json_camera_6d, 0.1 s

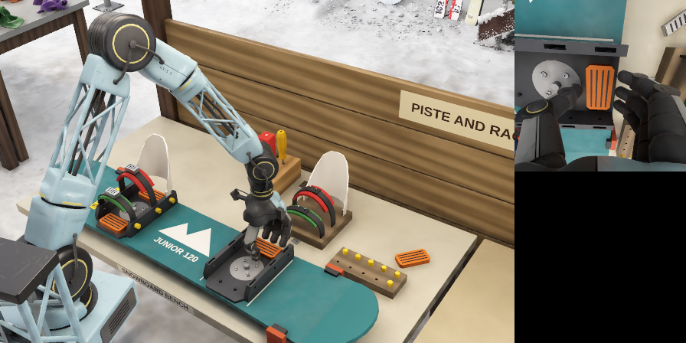R 23 201 1711, 6 81 58, 61 -49 62, 57, tips 0 -44 176, 30 38 178, 0 37 178, -30 38 178. Base. Camera 1239, -6 -81 -58
{"arm": {"position": [0.023, 0.201, 1.711], "rotation": [-0.789, -0.320, 0.525, 0.612, -0.488, 0.622], "gripper": 0.057, "thumb": [0.000, -0.044, 0.176], "index": [0.030, 0.038, 0.178], "middle": [0.000, 0.037, 0.178], "ring": [-0.030, 0.038, 0.178]}, "base": [0.000, 0.000, 0.000]}

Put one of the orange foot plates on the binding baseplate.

{"arm": {"position": [0.021, 0.191, 1.704], "rotation": [-0.789, -0.320, 0.525, 0.612, -0.488, 0.623], "gripper": 0.057, "thumb": [0.000, -0.042, 0.176], "index": [0.030, 0.036, 0.178], "middle": [0.000, 0.035, 0.178], "ring": [-0.030, 0.036, 0.178]}, "base": [0.000, 0.000, 0.000]}
